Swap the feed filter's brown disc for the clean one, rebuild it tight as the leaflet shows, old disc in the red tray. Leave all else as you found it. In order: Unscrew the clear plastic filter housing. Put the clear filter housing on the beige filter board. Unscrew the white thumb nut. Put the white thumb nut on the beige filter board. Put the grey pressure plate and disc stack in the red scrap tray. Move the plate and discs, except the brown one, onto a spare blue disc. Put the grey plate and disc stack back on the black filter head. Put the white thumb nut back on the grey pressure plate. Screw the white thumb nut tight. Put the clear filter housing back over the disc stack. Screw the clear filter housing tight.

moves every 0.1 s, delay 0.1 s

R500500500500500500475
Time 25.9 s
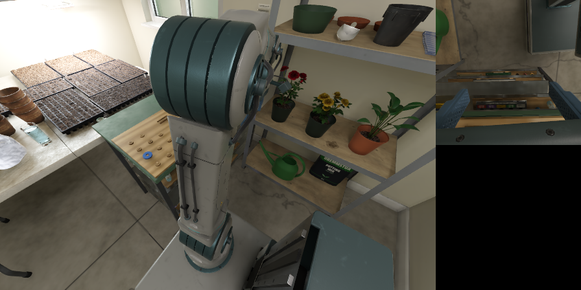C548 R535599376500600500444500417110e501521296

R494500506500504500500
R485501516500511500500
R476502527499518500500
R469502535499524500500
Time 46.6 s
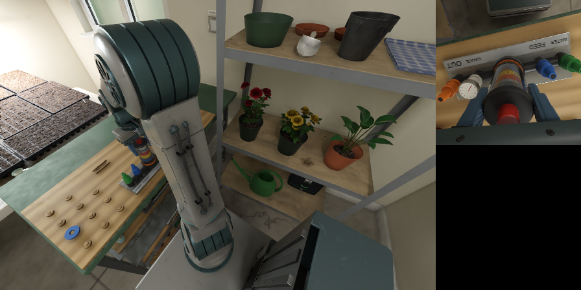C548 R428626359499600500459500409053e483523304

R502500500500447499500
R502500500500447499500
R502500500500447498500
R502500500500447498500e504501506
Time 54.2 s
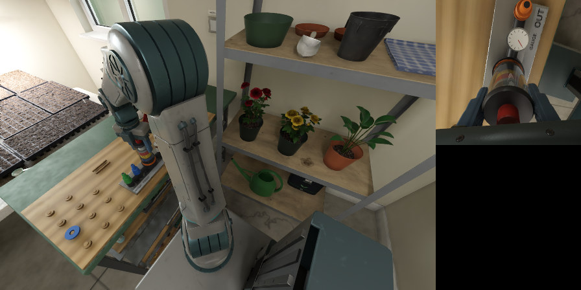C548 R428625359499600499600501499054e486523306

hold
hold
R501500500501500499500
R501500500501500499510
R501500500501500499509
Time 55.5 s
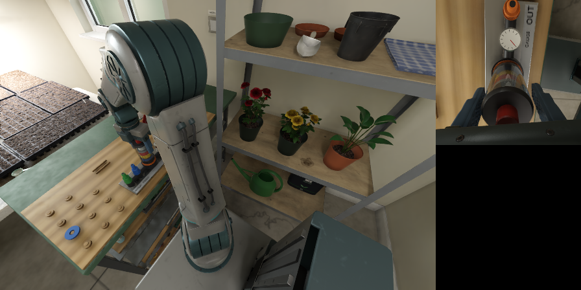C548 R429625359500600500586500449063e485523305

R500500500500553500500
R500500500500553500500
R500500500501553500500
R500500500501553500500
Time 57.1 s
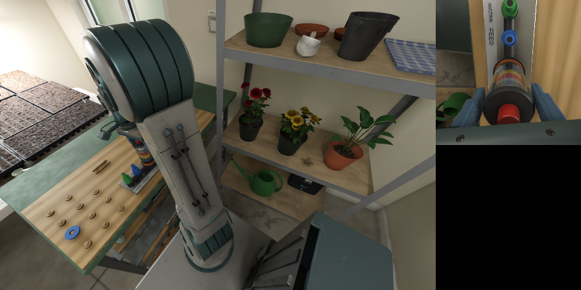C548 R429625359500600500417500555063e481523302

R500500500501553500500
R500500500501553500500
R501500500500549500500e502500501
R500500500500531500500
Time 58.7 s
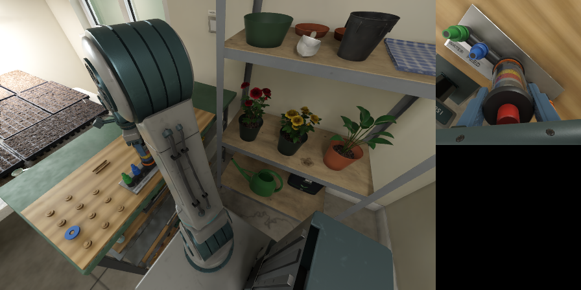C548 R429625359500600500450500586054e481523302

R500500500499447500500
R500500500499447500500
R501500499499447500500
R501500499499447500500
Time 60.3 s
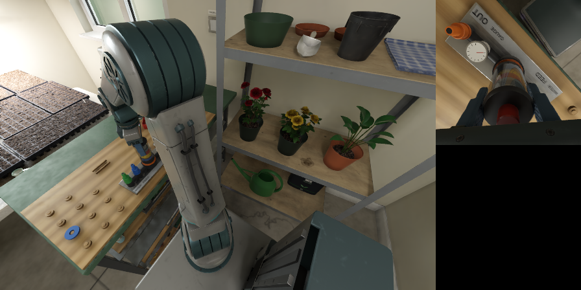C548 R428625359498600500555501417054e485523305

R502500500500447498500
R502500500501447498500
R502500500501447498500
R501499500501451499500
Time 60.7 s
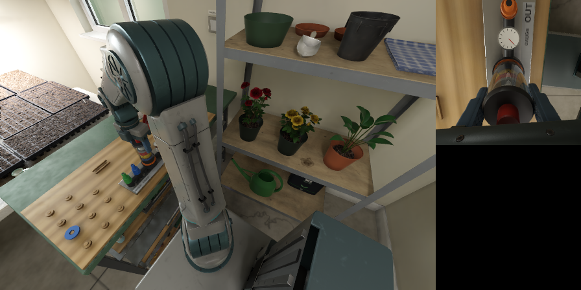C548 R428624359499600499598501481054e486523306

R501498500500469499500
R501496500500489499500
R501496500
hold
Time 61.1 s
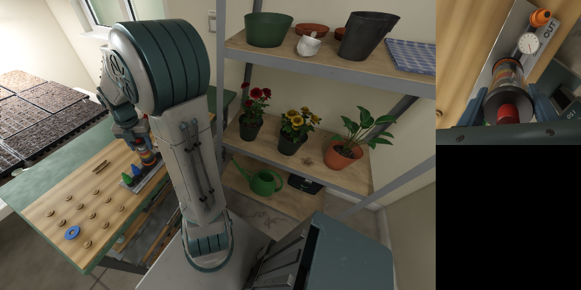C548 R429623359500600500600500509054e486523305

hold
hold
R500487500
R500472500
R500459499
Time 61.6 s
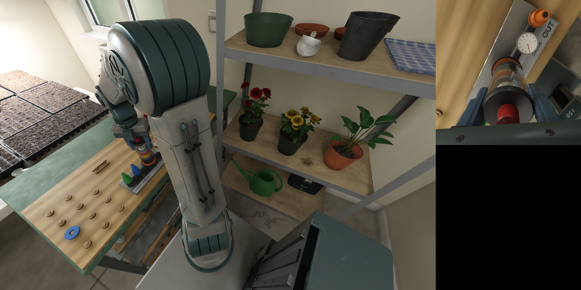C548 R429619359500600500600500509054e487522302

R500454500
R501459502
R502468506500501500500
R507479518500503500500
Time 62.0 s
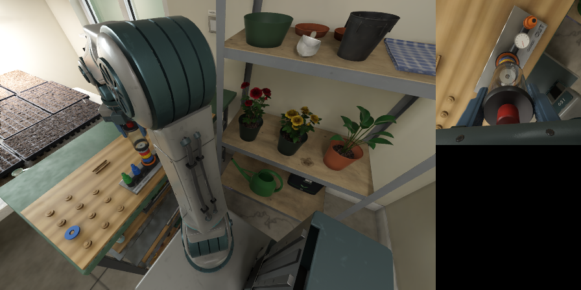C548 R429602359500600500600500509054e488521297

R512487530500505500500
R516496541499506500500
R519502546500507500500
R519505549500507500500
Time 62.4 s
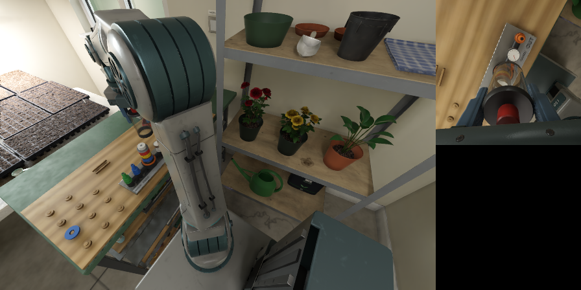C548 R434597373500600499600500501054e488523306

R519505548501507500500e503510535
R519508548501507500500
R519513545500507500500
R516524538500507500500
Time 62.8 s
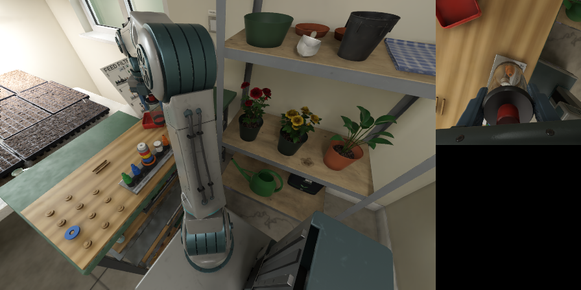C548 R443600394500600500600500490054e489528322

R512534530501506500500
R507543518501506500500
R503548508501507500500
R500549502500506500500
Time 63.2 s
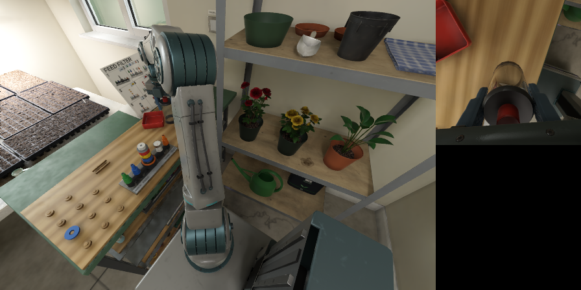C548 R447616405500600500598500480054e488533332

R500545500500505500500
R500536500
R500524500501501500500
R500515499
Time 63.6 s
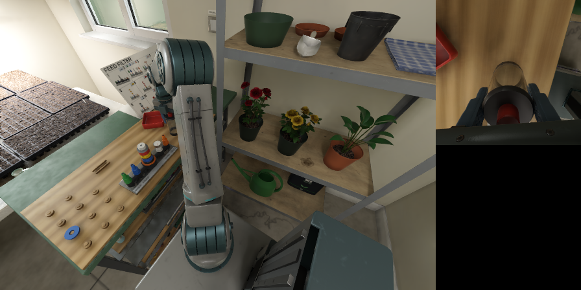C548 R447634406500600500597500474054e487537337

R500509499
R500504500
hold
R500500500
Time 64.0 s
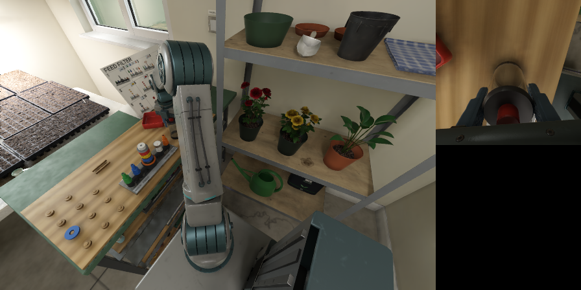C548 R448638406500600500597500474054e487537338

hold
R500500500500500500514
hold
hold
hold
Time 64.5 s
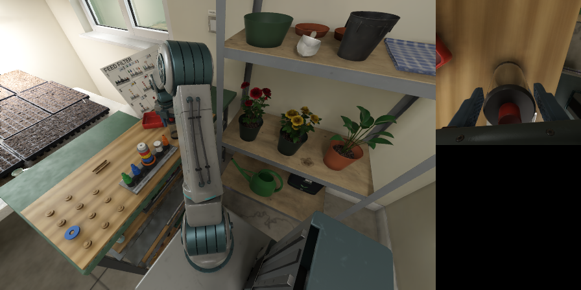C548 R448638406500600500597500474068e487537338

R500498500500503500500
R500489500500520500500
R500478500500538500500
R500470499500548500500
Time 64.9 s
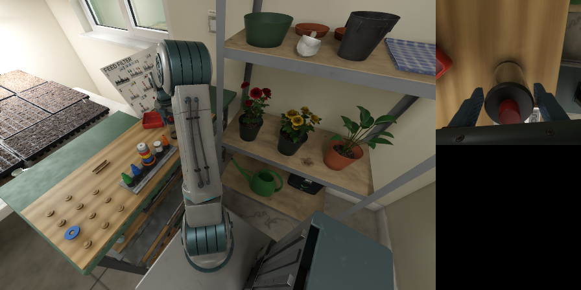C548 R448633406500600500585500447068e486536335

R499469499500552500500
R499469498501553500500
R498470495501553500500
R495475487500554500500
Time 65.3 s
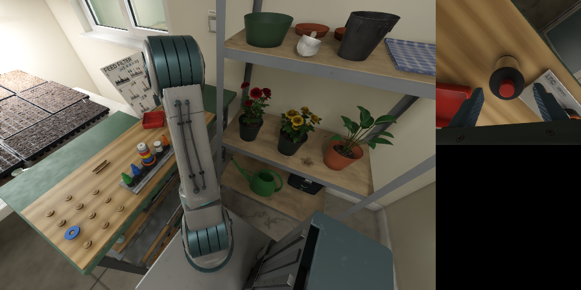C548 R447620405500600501522501403068e482532328

R492482479500554500500
R489488474500553500500
R489492472500553500500
R489495471500554500500
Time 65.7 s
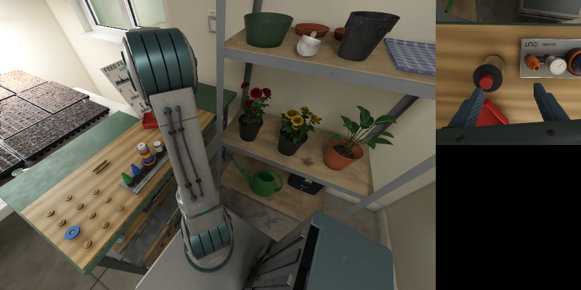C548 R443614394500600501445500417068e480528318

R488496471500554500500
R488496471500554500500
R489497472500553500500
R489497471500553500500
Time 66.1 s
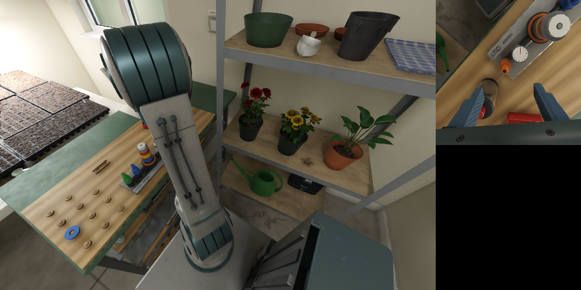C548 R438612382500600501402501482068e480525309

R488496471500554501500
R488496471500554501500
R489497471499554500500
R489500471499554500500
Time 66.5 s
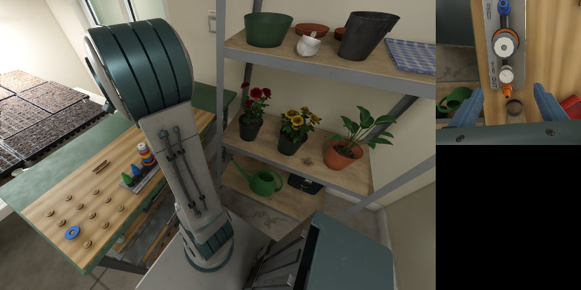C548 R433610369500600500419500559068e482523301

R489504473500553500500
R491512479500552500500
R494520486500550500500
R497524494500546500500
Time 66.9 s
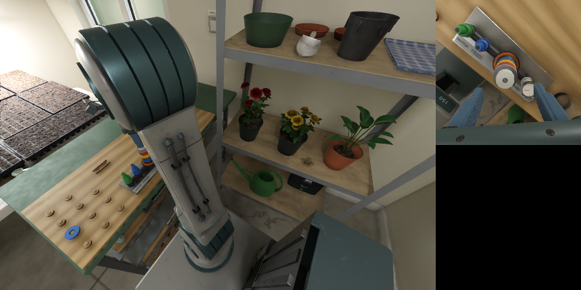C548 R429615359500600500484500599068e482522298

R499522498500540500500
R500513500500524500500
hold
hold
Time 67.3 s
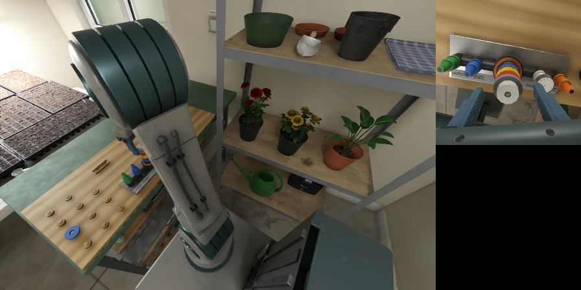C548 R429621359500600500522500598068e480523299

R500500500
R500500500500500500460
R500500500500500500460
R500500500500500500460
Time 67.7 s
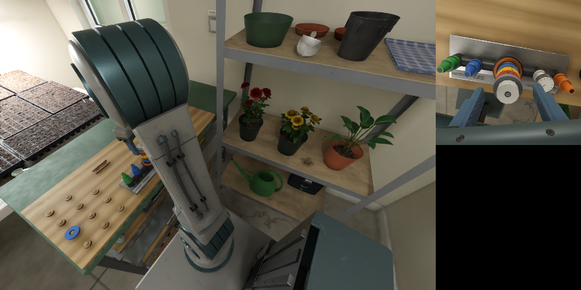C548 R429621359500600500522500598035e480523299

R500500500500500500465
hold
hold
R500500501500496500500
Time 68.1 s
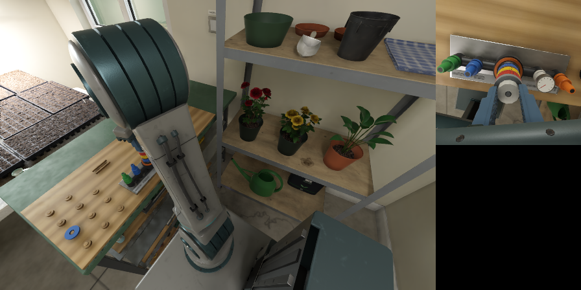C548 R429621359500600500522500598028e480523299

R500500501500478500500
R500500501500458500500
R500500500500448500500
R500500500500446500500
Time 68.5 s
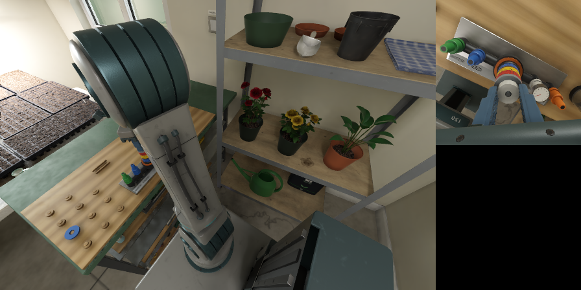C548 R429621359500600500471500596028e480523299

R500500500500447500500
R500500500500447500500
R500500499499447500500
R501500499499447500500
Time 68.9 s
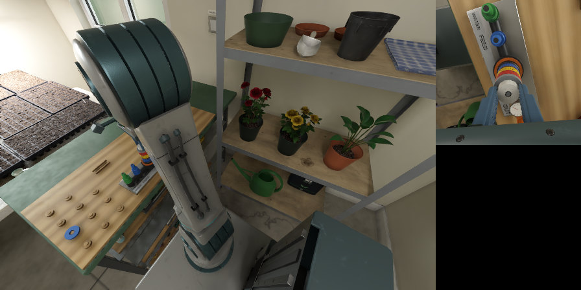C548 R428621359500600500411500546028e481523300

R501500499499447500500
R501500499499448500500
R501500499499448499500
R501500499499447499500
